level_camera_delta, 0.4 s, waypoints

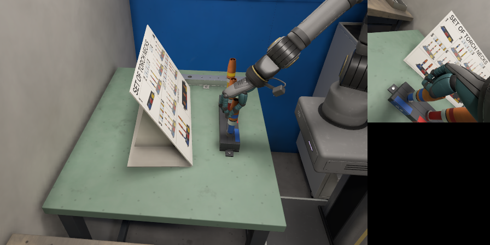R 139 502 639, -1 100 0, -100 -1 8, 0, tips 18 44 98, 21 47 104, 4 49 104. Base. Camera 627, 0 64 77, 100 0 0

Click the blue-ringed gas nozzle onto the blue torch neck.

R503498505500501499500t500522485i495480490m499480489 B500500500
